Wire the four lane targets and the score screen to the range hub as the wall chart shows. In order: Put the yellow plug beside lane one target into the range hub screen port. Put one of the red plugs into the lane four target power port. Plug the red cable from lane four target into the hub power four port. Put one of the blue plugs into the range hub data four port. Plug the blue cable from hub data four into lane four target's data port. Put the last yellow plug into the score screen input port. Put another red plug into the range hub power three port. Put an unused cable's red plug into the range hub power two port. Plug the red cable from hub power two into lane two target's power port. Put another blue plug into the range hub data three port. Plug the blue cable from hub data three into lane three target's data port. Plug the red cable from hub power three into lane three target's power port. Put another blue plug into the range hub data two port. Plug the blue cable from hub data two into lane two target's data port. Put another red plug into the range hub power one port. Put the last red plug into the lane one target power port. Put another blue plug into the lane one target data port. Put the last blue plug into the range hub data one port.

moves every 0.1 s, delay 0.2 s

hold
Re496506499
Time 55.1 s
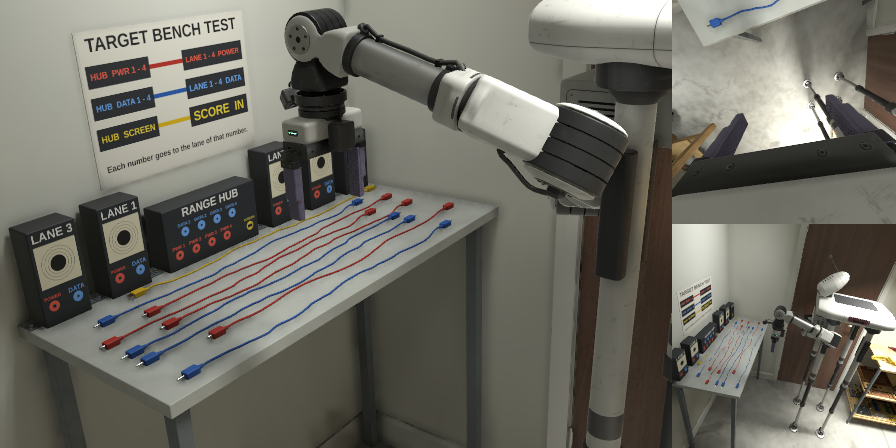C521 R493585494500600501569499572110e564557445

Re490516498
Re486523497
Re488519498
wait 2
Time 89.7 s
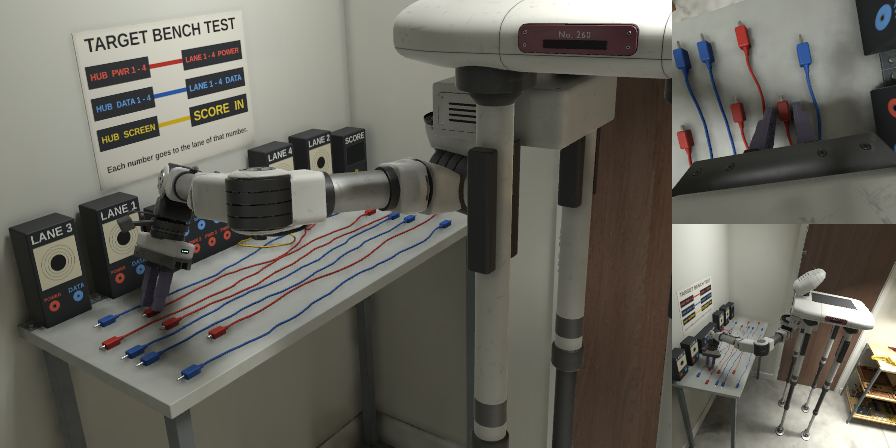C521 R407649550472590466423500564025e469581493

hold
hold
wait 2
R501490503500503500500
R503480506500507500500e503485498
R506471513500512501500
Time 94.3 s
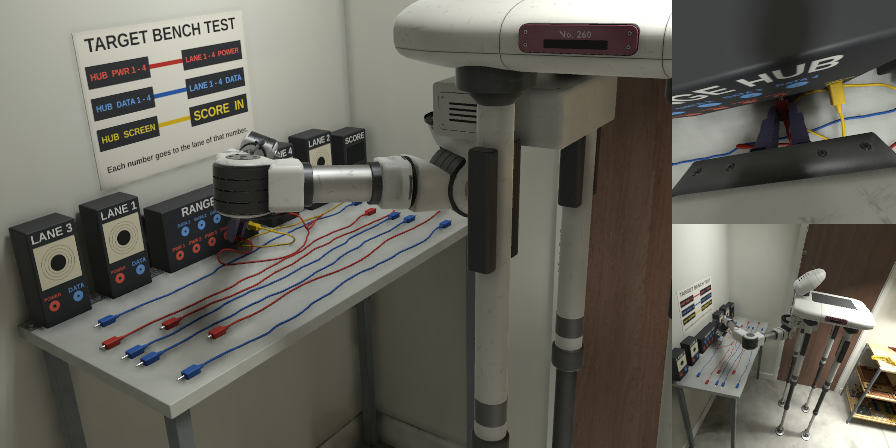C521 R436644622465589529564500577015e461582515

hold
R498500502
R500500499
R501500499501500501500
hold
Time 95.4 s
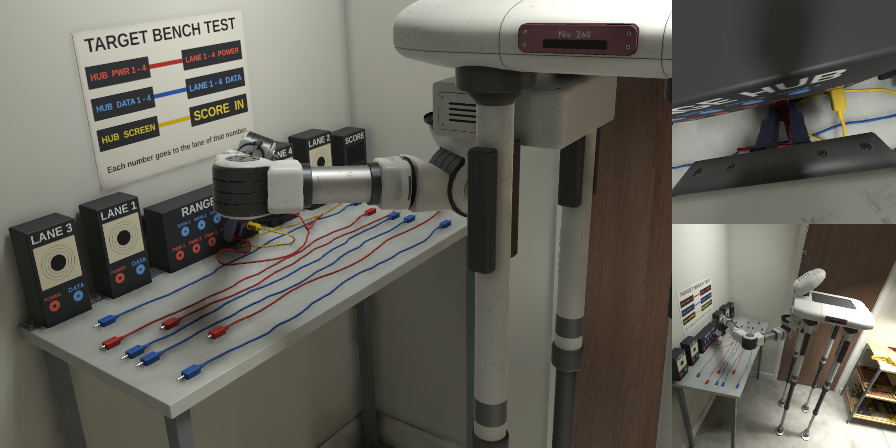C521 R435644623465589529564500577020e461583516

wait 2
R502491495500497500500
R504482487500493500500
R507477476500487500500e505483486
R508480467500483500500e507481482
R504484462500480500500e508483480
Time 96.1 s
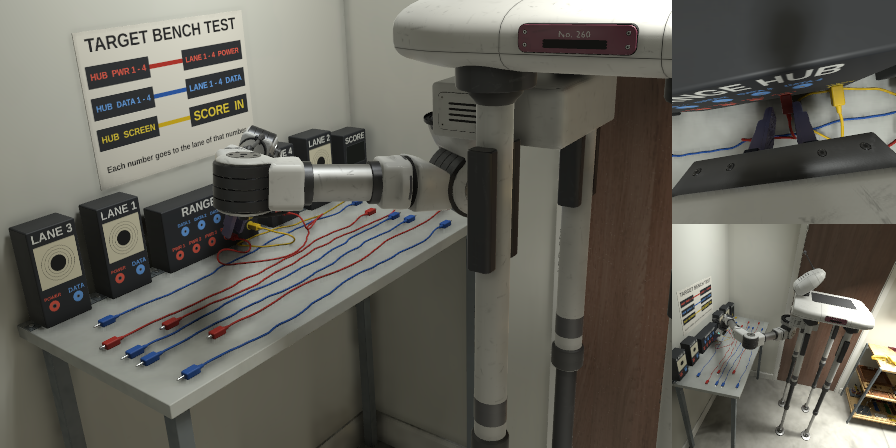C521 R436639620463589527559500581025e461581514

R497487461500479499500e509485479
R487490462499479499500
R480494463499479499500
R473497465500479500500
R468500465500479500500e505498487
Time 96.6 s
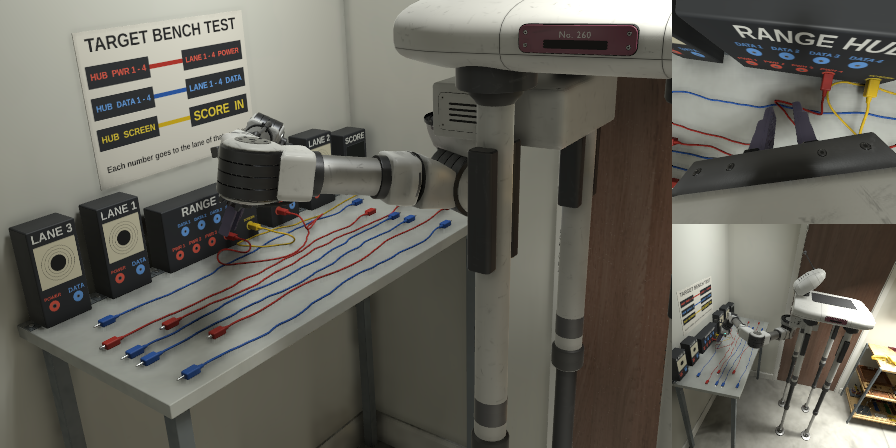C521 R435632601457589513528500596025e466573504

R466501465500479500500e504499491
R466501466500479500500e504498491
R466501466500479500500e503500493
R465501465499479500500e502500495
R466501465500479499500e501501497
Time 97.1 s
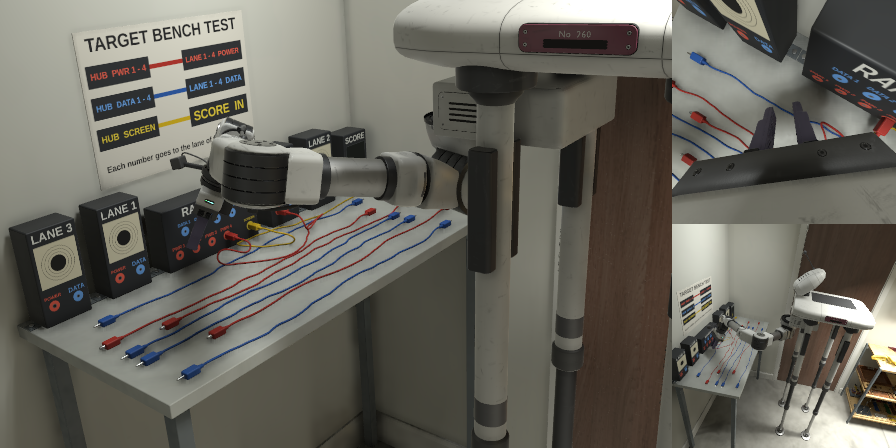C521 R420632584455589497492500600025e468573498

R467502466500479499500e500502499
R467502466500479500500e500502499
R468504466500480500500e499505500
R470507466500480500500e498505502
R472511466500479500500
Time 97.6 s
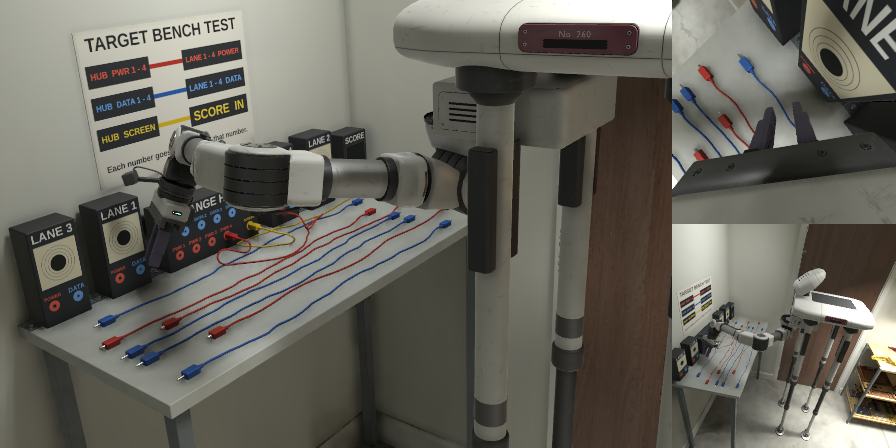C521 R404633566460590481457500590025e469573496

R475515467500480500500
R478517469500481500500
R482517473499484500500
R486515478499487501500e498507503
R491511485500491501500
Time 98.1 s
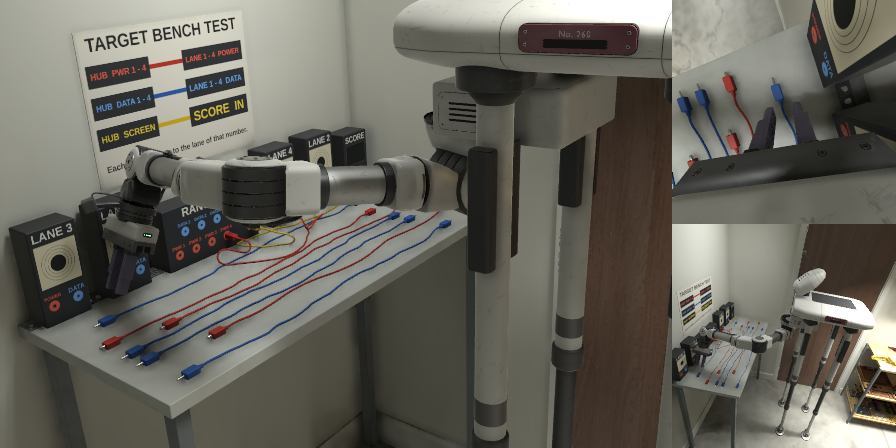C521 R391640549470590469429500571025e467578497

R494506491500494500500
R497503496
R499501499
hold
hold
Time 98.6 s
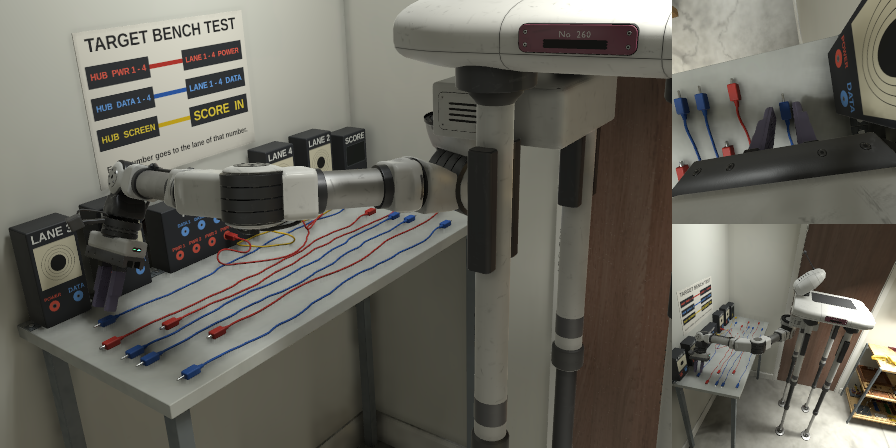C521 R388644543474590465421501562025e466581499

hold
R500508500500502501500
R501515500501504501500
R501518500
R500513501500501500475
R500508501
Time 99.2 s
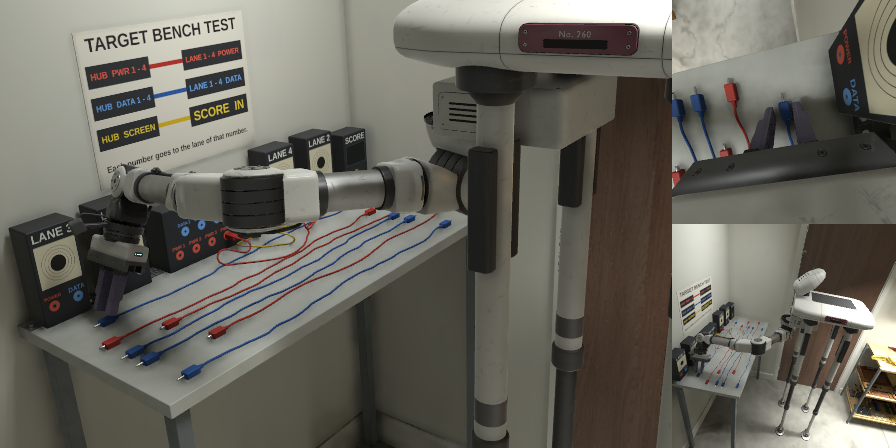C521 R388647543472590466423500564025e467583498

R500504500
hold
hold
hold
hold
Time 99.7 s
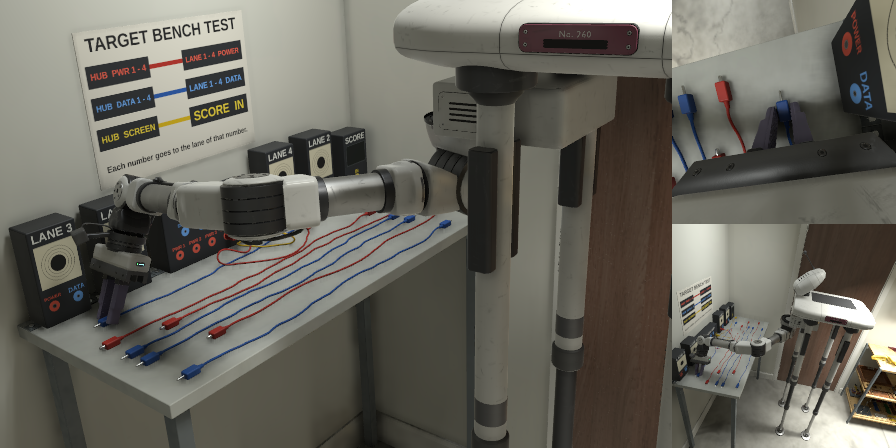C521 R388650543472590466423500564015e467585498

hold
R503490501500503500500e502490497
R508477502500506500500
R516464505500512500500
R523460508500517500500
R528461513500520500500e515476479
R530467517500520499500e514478483
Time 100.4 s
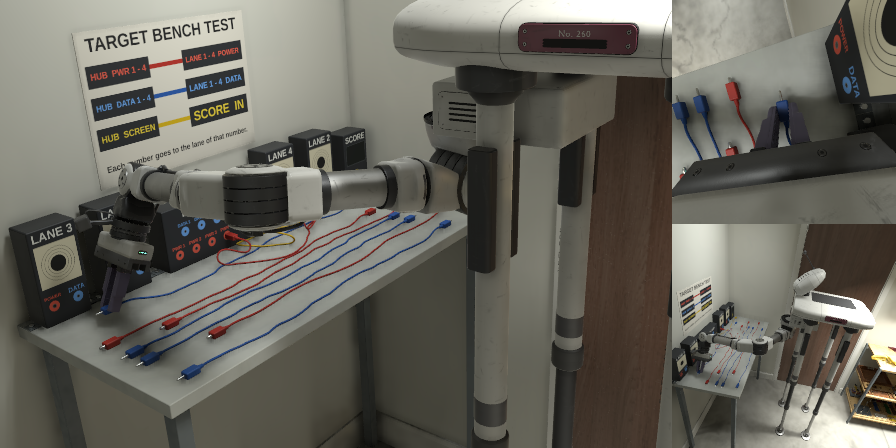C521 R391643544469590469429500570015e469579494

R530475523500520499500e511483488
R531482529500521499500e507489493
R532490534500521500500e503495497
R534495538500521500500e500497501
R535499540500520500500e498498504
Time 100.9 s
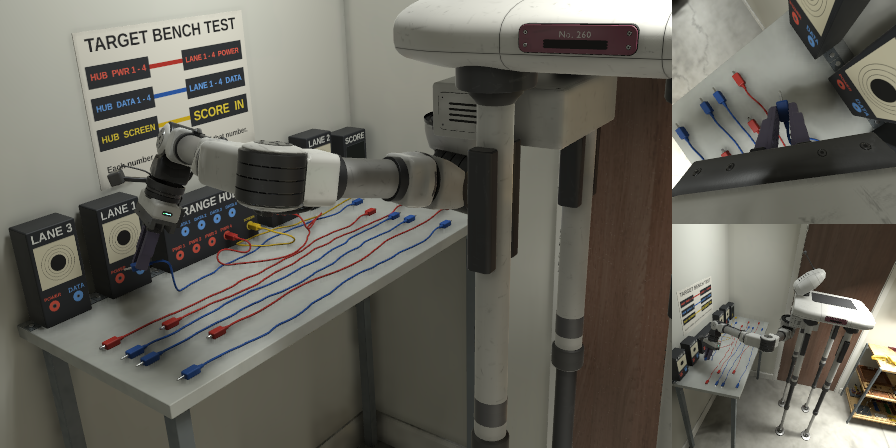C521 R406628554460590481458500591015e475570487

R535499541500520499500e496499507
R535500541500520499500e494500511
R535500541501521499500e494501511
R535500541501521500500e493501513
R535500541500521500500e492500516
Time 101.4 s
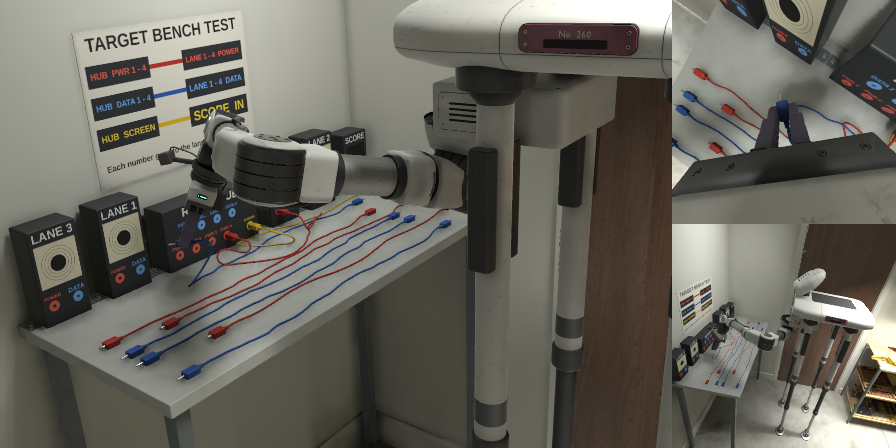C521 R422626574456590496492500600015e474569489

R535501541500520500500e491500518
R534501541500520500500e490502521
R530502542500521500500e489505522
R525504542500521500500e489506525
R516508541500520499500e490507525
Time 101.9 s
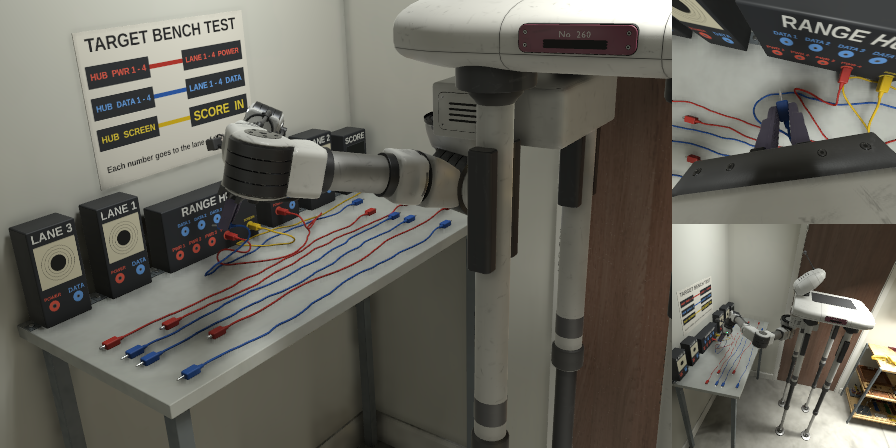C521 R439626595458590512527500596015e469569498

R508510539500518499500
R501511533501516500500
R497510527501513500500
R495507519501509500500
R496505512500505500500
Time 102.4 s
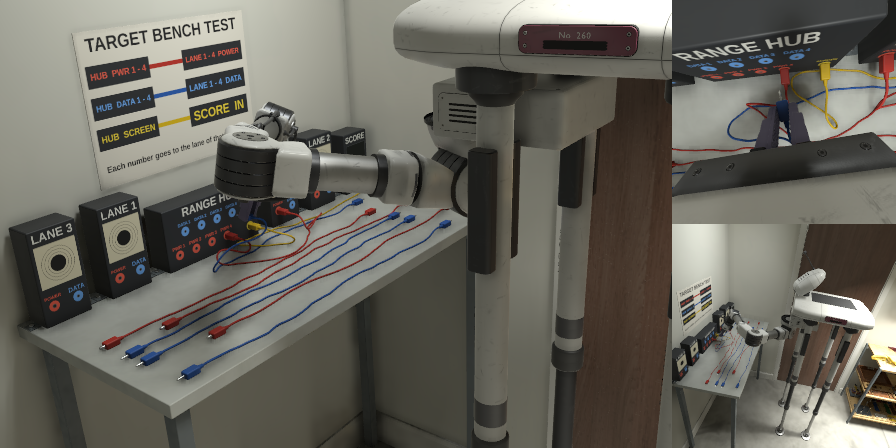C521 R446630615464590525557500582015e464573510

R498503506
hold
R500500500500500500500
hold
hold
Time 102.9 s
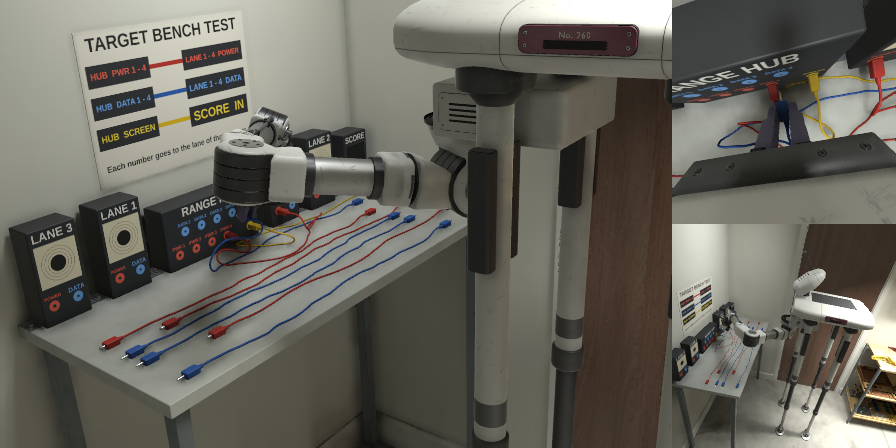C521 R444632621467590528564500577015e462576514

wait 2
R497500507501500501500
R494499513502500502500
R492500514
R492500510
R492500508e499498507
R491500508501500501500
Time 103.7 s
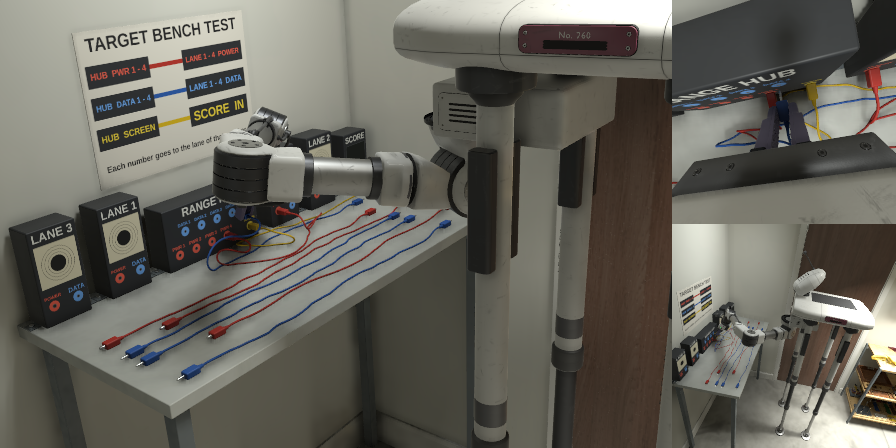C521 R442632625465589530564500577015e461577516

R490500508
R490500509
R491500508
hold
hold
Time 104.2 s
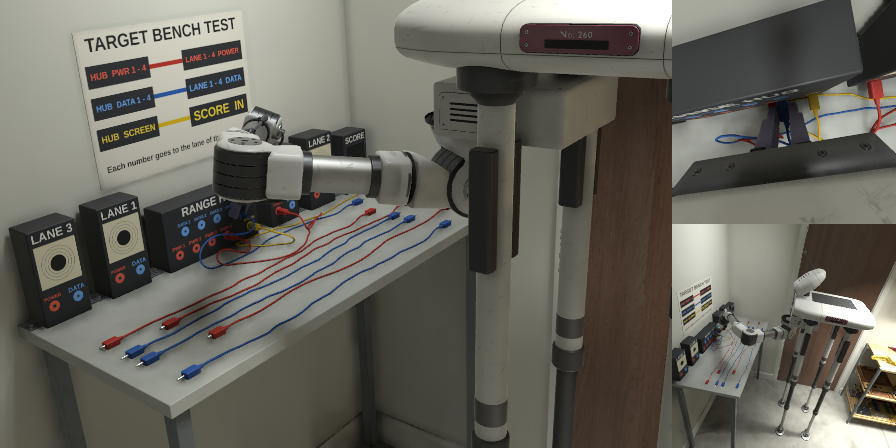C521 R439632628465589529564500577015e461577520

R498500502
R501500499
R501500499501500501500
R501500499
hold
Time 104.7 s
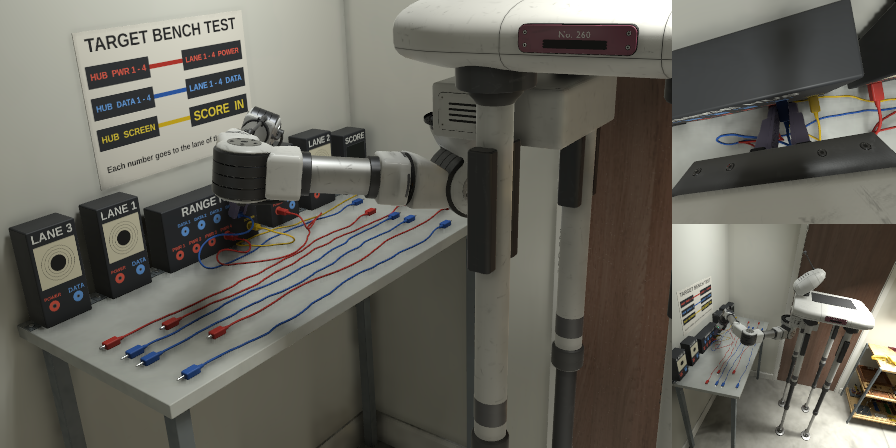C521 R439632628464588530564500577015e461577519

hold
R500500500500500500510
hold
hold
hold
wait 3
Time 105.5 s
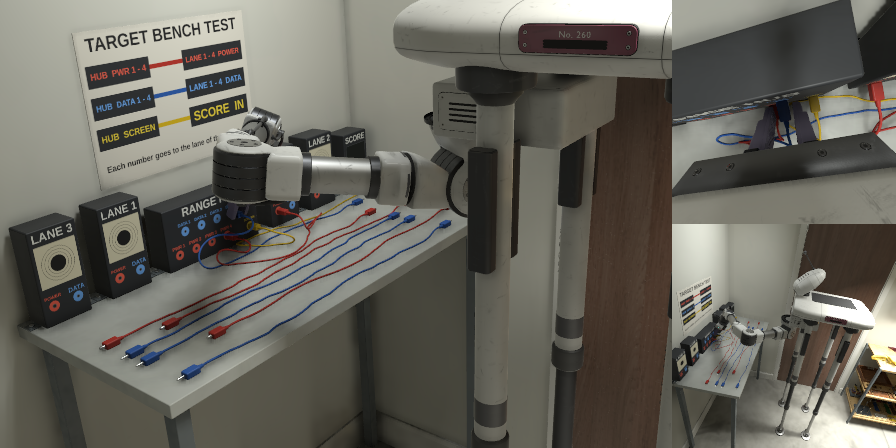C521 R439632628464589530564500577025e461577519

hold
R506492499500503500500
R514484497500506500500
R526481496500512500500e504488489
R536484497500517500500
R540488503499520500500
R539491509499520499500
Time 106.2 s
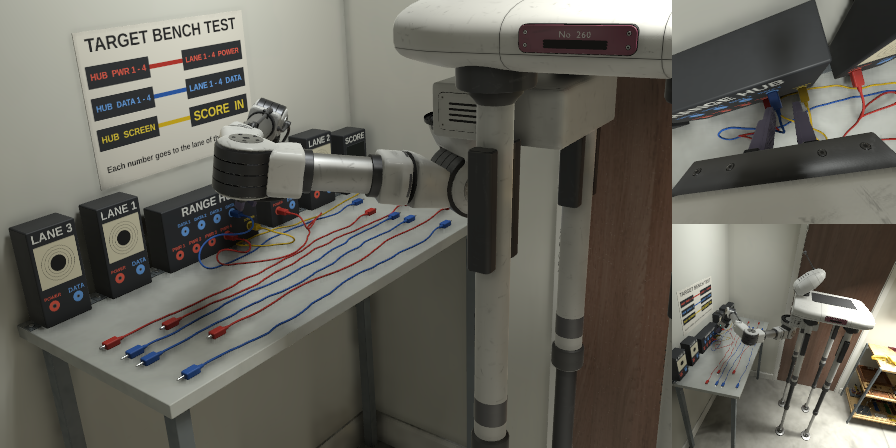C521 R446627627468588534573500569025e462575517

R537495519499520499500
R535496526500520499500e496503520
R533499534500520500500e496502530
R531500538500520500500e496504534
R530502540499520500500e497506539
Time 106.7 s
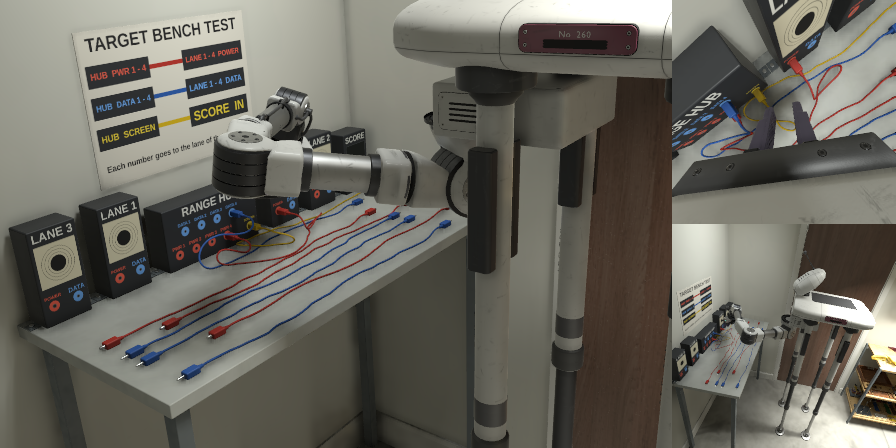C521 R464623635482589542592500540025e461575520

R530501540499520500500e499505541
R530501539500520500500e501507541
R531501539500520500500e502510540
R530502539500520500500e504510540
R530503539500520500500e507507542
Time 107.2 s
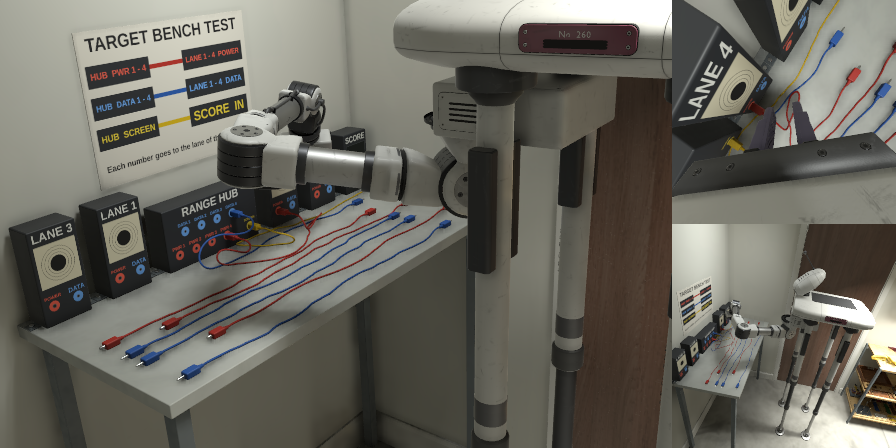C521 R479624656497589545600500506025e460577539

R529507536500520500500
R529511534500520500500
R528517531500520500500
R527523528500520500500e512518535
R525527524500519500500e512519531
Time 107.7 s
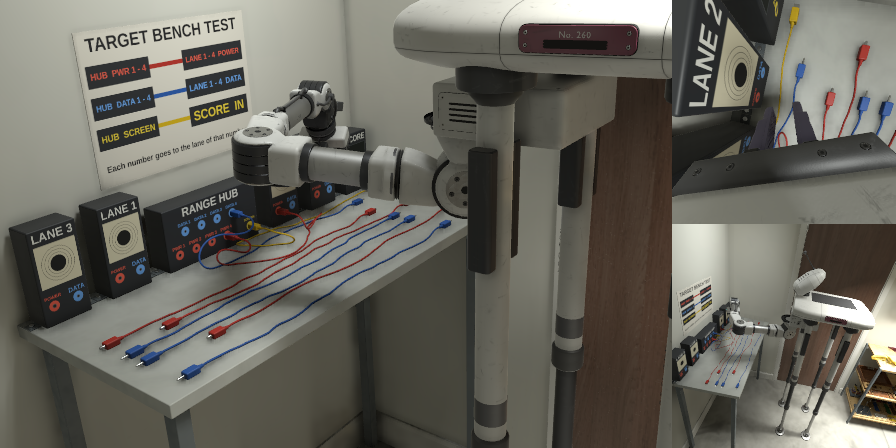C521 R493627674513590542596500471025e462582560

R522529520500517500500e511520526
R519527516500515500500e511518522
R515523513500512500500e509513516
R510514509500508500500e507508512
R506509505500505500500
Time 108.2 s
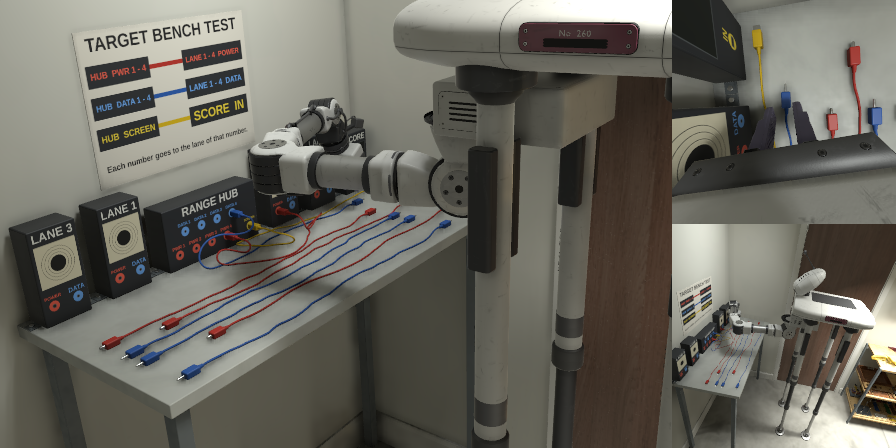C521 R504640685525590536583499444025e468592575

R503504503
hold
hold
hold
hold
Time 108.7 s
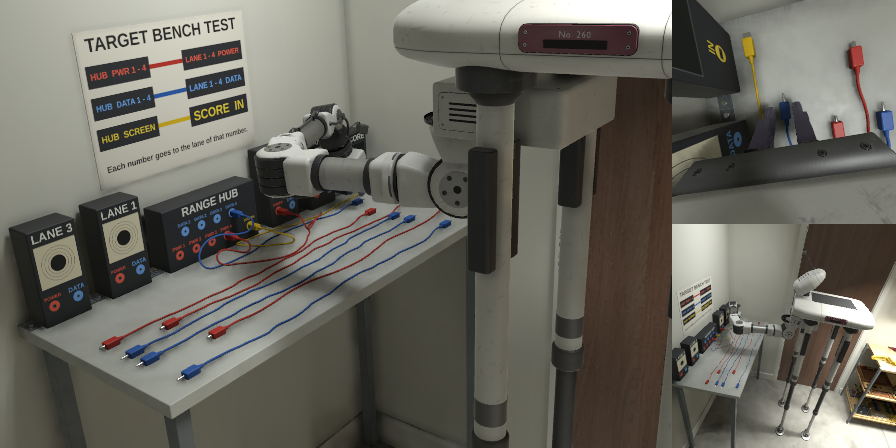C521 R506644688527590534579499439025e470595579

R500502500500503500500
R500506500500505501500
R500510500500506501500
R500512500500505500500
R500512500
R500511500500501500475
R500507500
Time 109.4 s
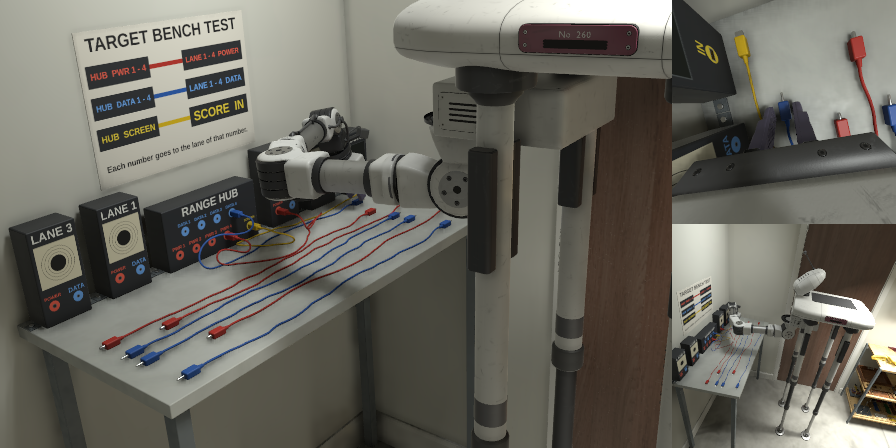C521 R506647688529590533575500433025e470597579

R500504500
hold
hold
hold
hold
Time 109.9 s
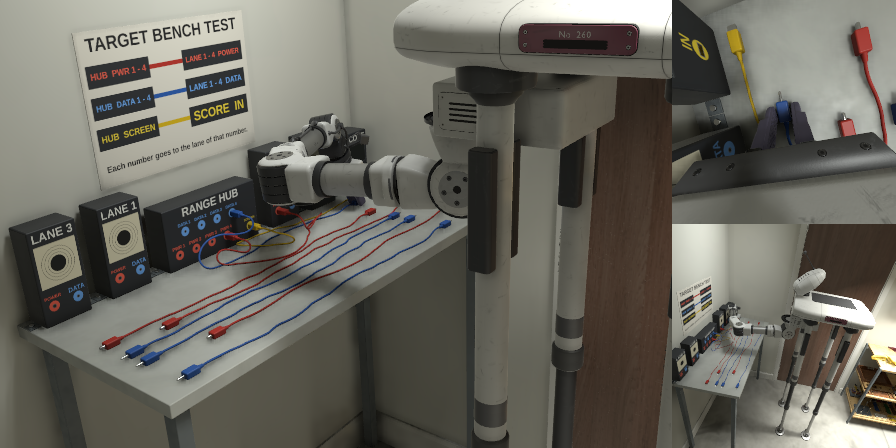C521 R506650687529590532574500433016e470599579

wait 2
R501492498500497500500
R502482495500493500500e495487493
R504475490501487500500e491479487
R504475486501483500500
R504478483500480500500
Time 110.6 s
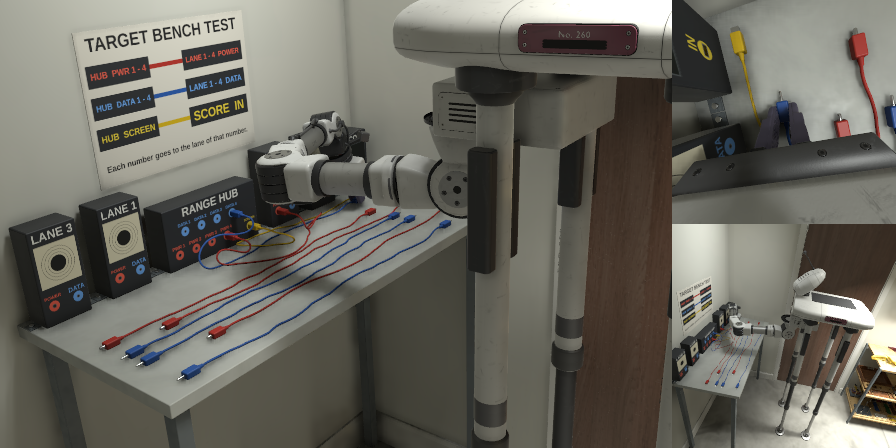C521 R507647687528590533577500436015e470597578

R502479483500479500500
R499483482500479500500
R495486481500479499500e493480482
R490490480499479499500e494482483
R486494480499479500500
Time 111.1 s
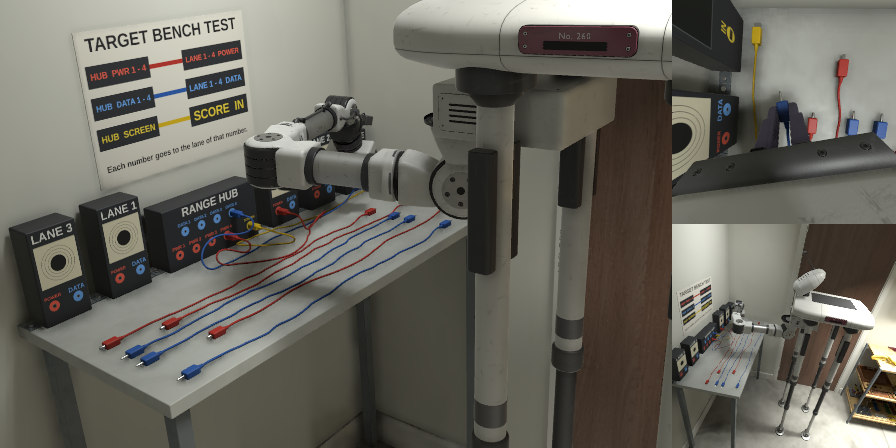C521 R508636679515590542594501465015e465587570

R483497480500479500500
R480500479500479500500
R479500479500479500500e494490479
R479500479500479500500e496489482
R479500479500479500500e497491484
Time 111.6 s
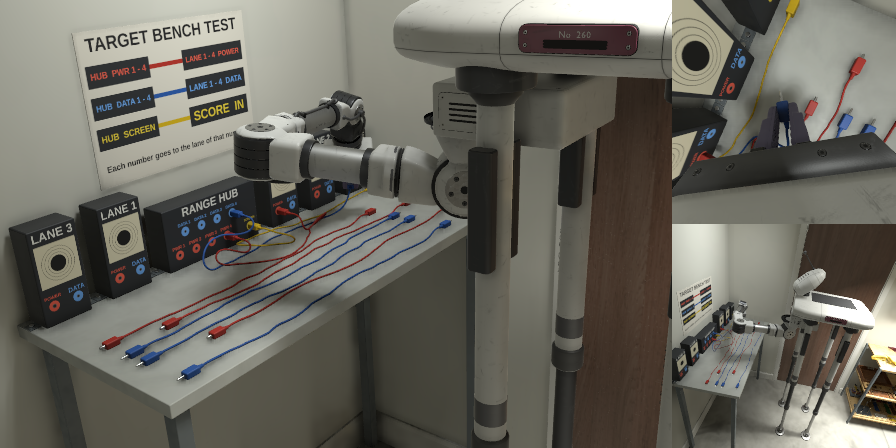C521 R501633668500590544600500501015e463581560

R478501480500479500500e497492484
R478503484500480500500
R478505487499480500500
R478508492499479500500
R477510497500479500500
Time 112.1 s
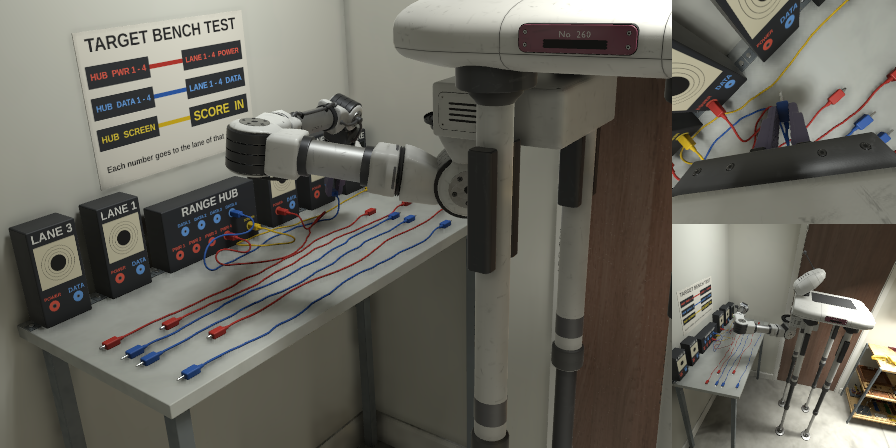C521 R491634658484590541593500536015e461576552

R477513501500480500500e501503507
R478513504500481500500e502502510
R481512504500484500500
R486510504500487500500
R490507502500491500500
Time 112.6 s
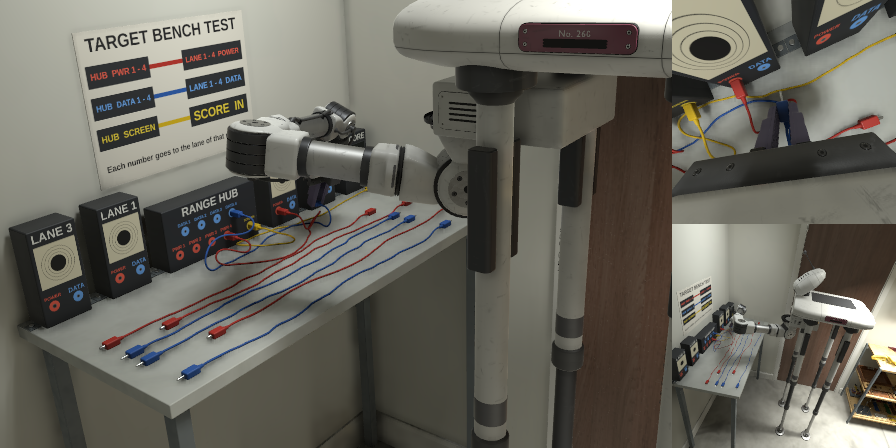C521 R480639656471590533575500566015e461577554

R493504502500494501500
hold
hold
hold
hold
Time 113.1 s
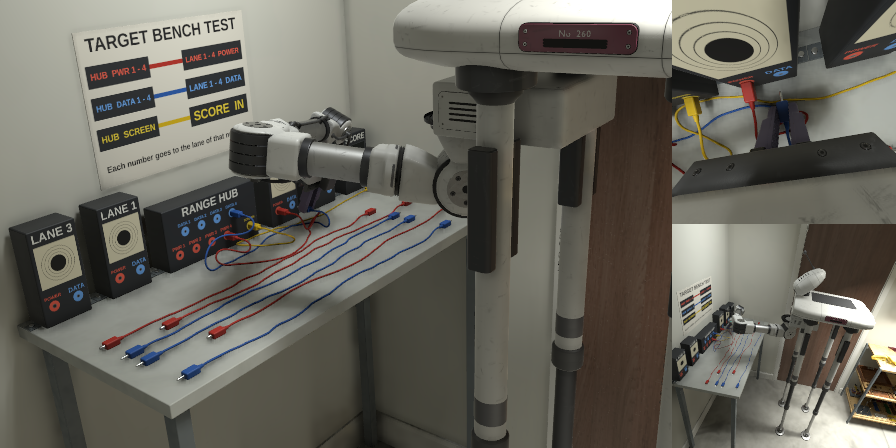C521 R475642657466590528564501576015e462579557

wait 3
R496500507500499499500
R493501513
R492501514
R493501510
R492500508501500501500e501498502
R491500508
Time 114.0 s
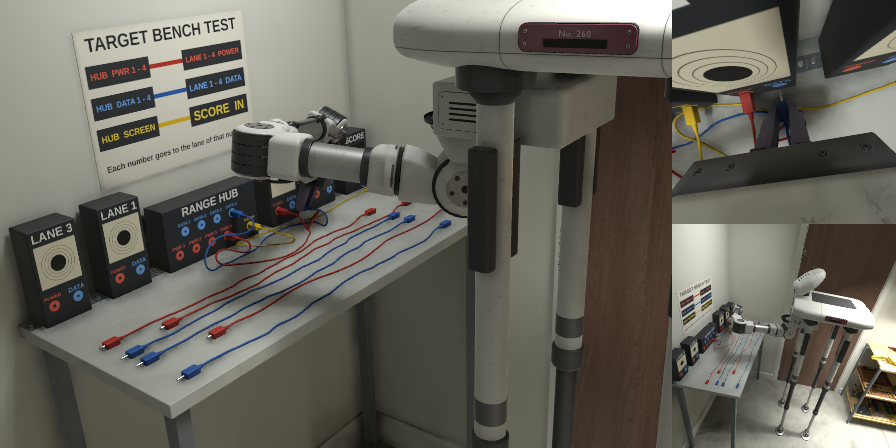C521 R473642661467590528564500577015e462580559

R489500509502500501500
R489500509
R491500507
R493500506
R495500504501500502500
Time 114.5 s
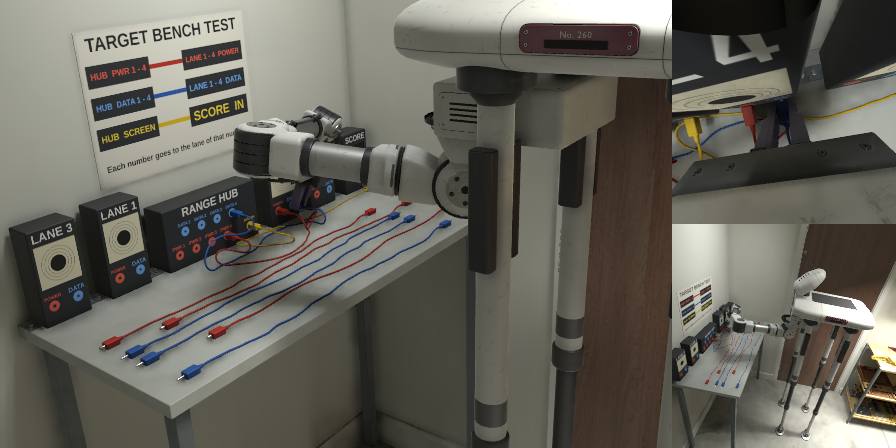C521 R469642664467590528564499577015e463580561

hold
hold
R498500502
R501500499501500501500
hold
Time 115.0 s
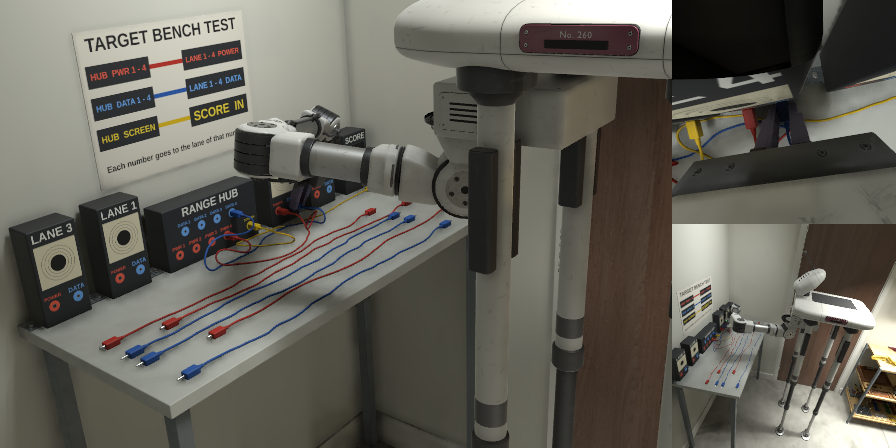C521 R469642664467590528564500577015e463580561

R501500499
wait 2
R500500499500500500510
R500500500
hold
R500500500
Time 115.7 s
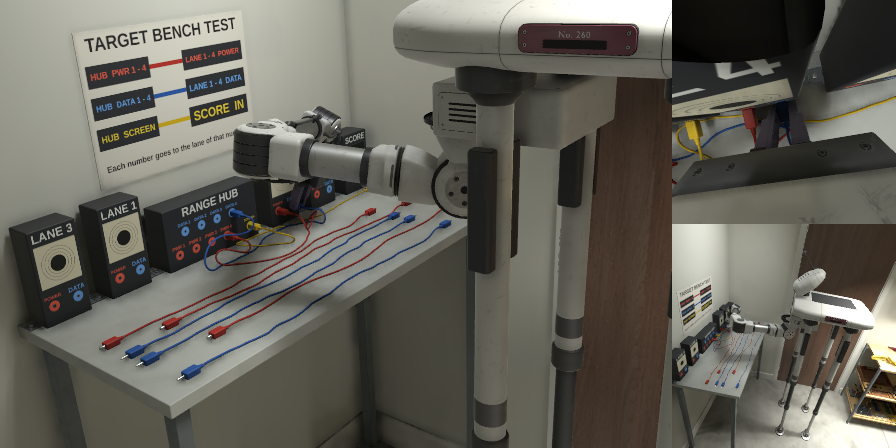C521 R469642664466590529564500577015e463580561

hold
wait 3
R506492498
R514483497
R529478498e505484507
R542480502500500500515e509484517
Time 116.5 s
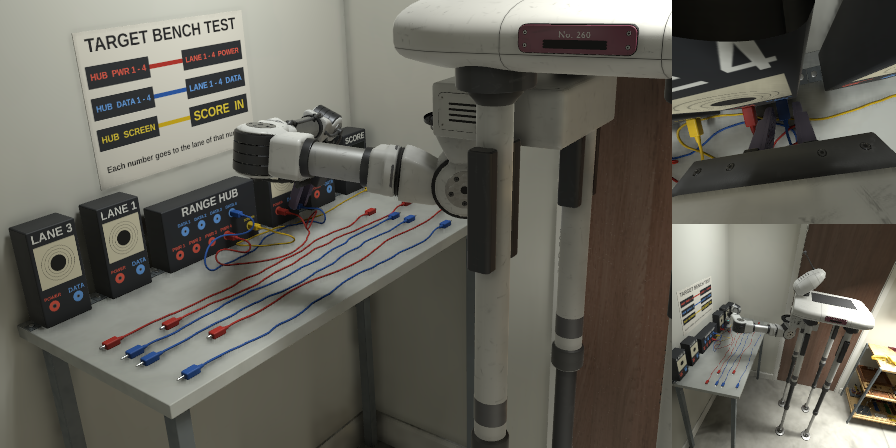C521 R470640664466590529564500577025e463580561

R548485514e514488529
R545489526e519494539
R537495539499499499500e524500546
R530498546e527503547
R525502550e530506546
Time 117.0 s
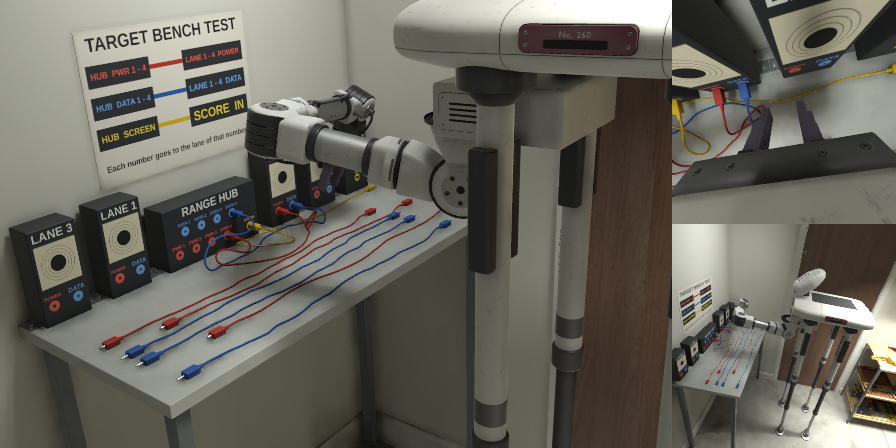C521 R490632671466590528564500577040e468574571

R525504550e533507544
R526508549e536510543
R528510547e538512540
R528514542e538513536
R528516537e537514531
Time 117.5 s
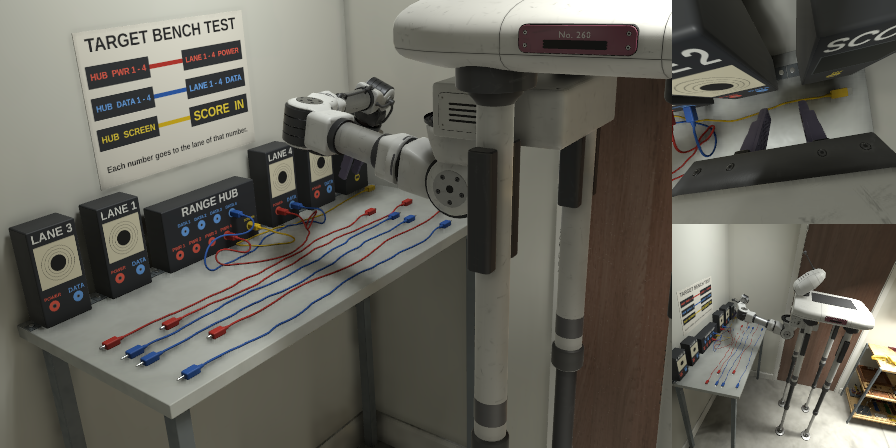C521 R503634696466590527563500578040e483577595

R524516530e532512524
R519514522
R512511515
R508507509
R504504505
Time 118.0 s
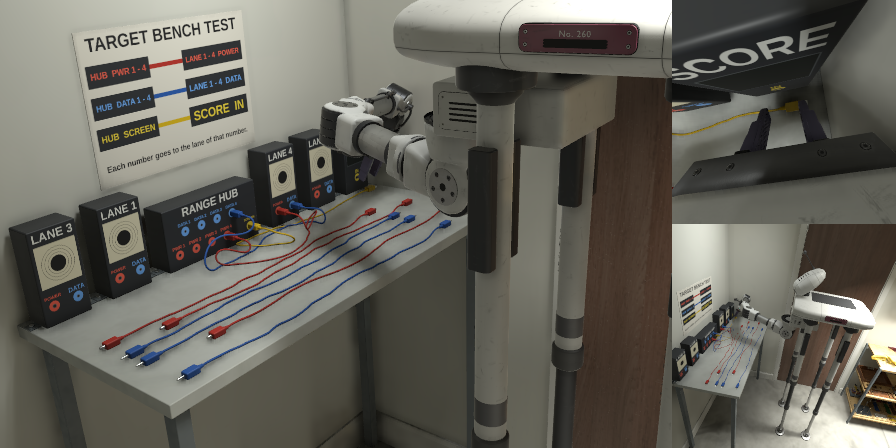C521 R514641711466590527563500577040e500583610

hold
hold
hold
hold
R501508500
R501515501499501501500
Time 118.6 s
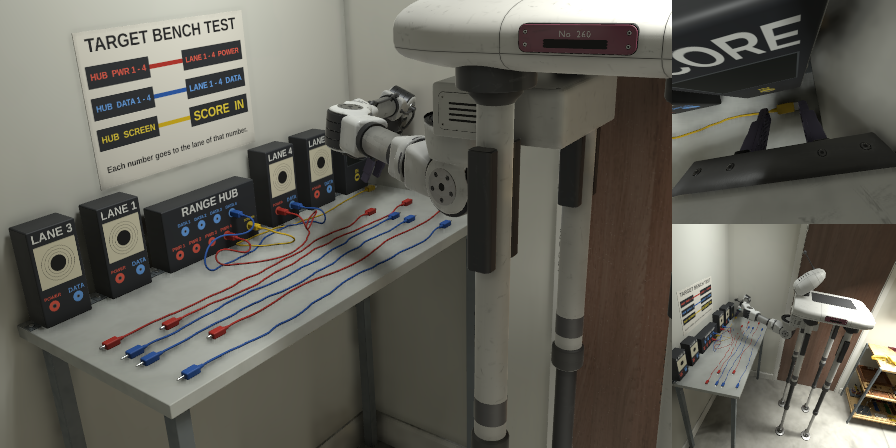C521 R516642713467590528564499577040e502585612

R501518501
R501514501
R501509500
R501505500499500501460
hold
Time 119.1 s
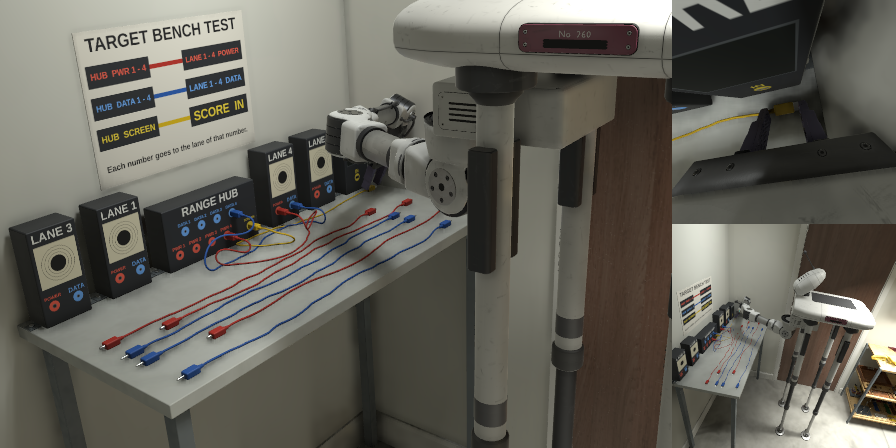C521 R516648713467590529564499576040e502588612

hold
hold
hold
hold
hold
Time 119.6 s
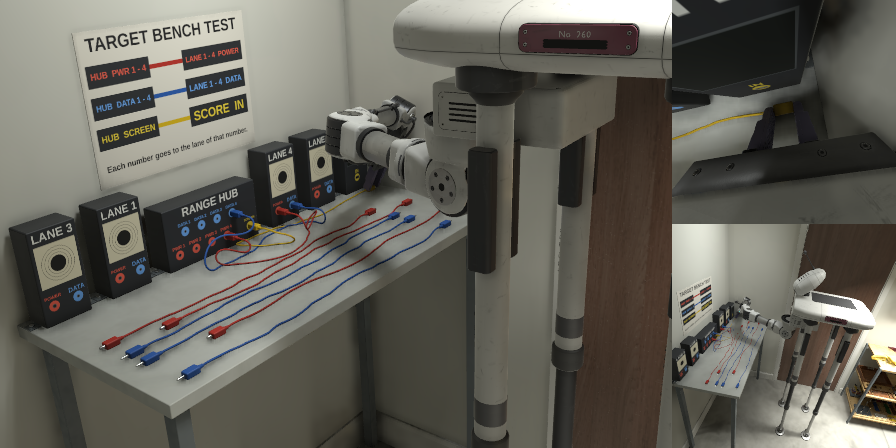C521 R516649713467590529564499576027e502588612

hold
R505497497
R509494493
R515494489e498491498
R517496487
R514502489
R509506494
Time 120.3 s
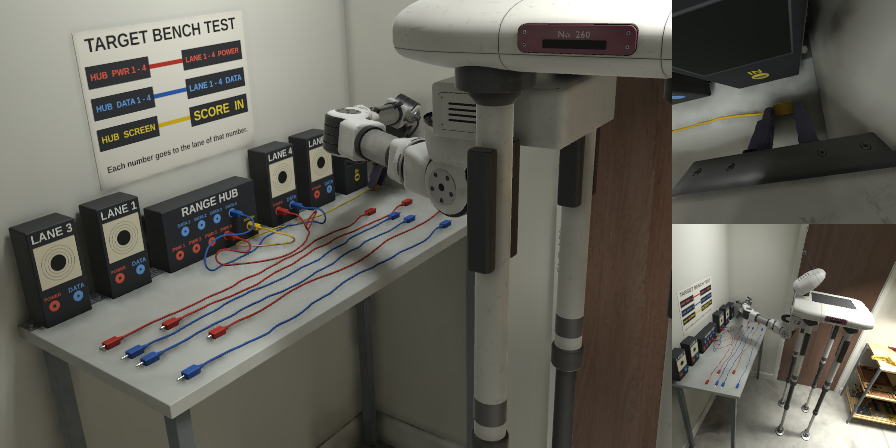C521 R520647710467590528564500577027e501587612

R504506498
hold
R501502500499500501500
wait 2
R500501501499500501511
hold
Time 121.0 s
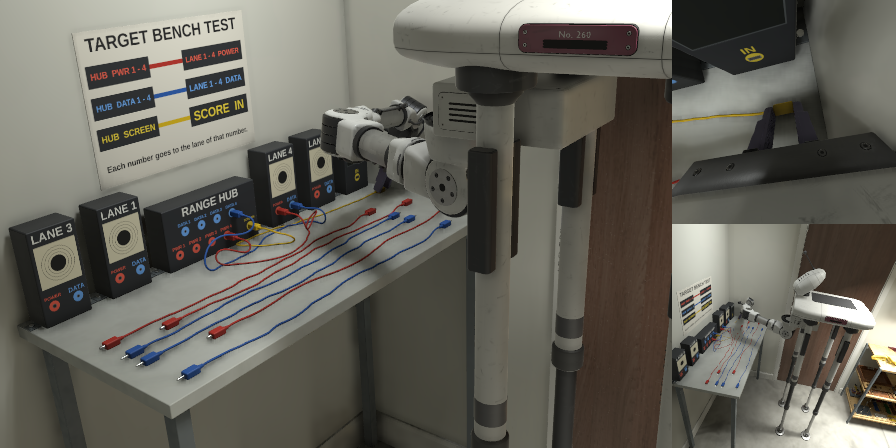C521 R523648708468590529565499576027e500587611

hold
hold
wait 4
R500495501499503501500
R500490501499507502500
R500489501499512501500
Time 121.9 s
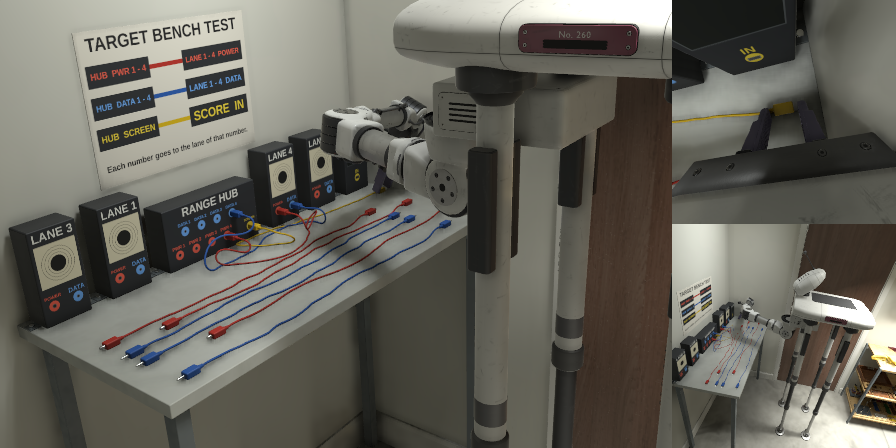C521 R523648708468590529565499576038e500587611

R501493501499517501487
R500497502500520500500e487498492
R499499501500520500500
R498499501500520500500
R500499500500521500500
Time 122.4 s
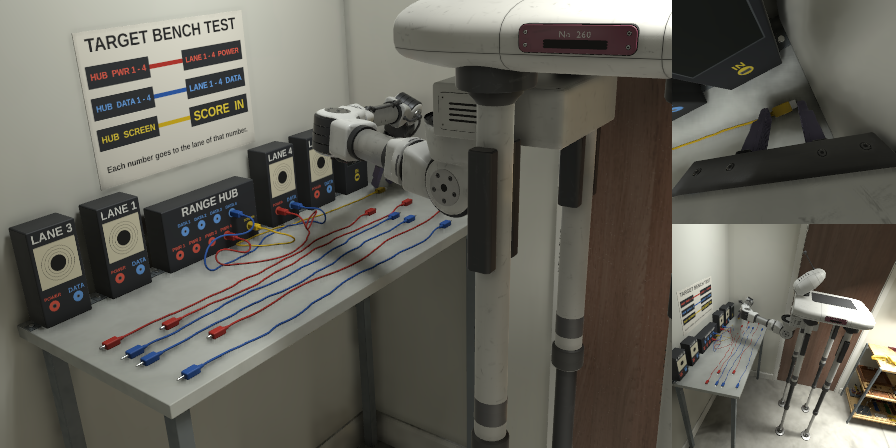C521 R523645709475590536582500557031e496585608

R500499501500521500500e488500491
R500499500500520500500
R500499500500520500500
R500499500500520500500
R500499500500521500500
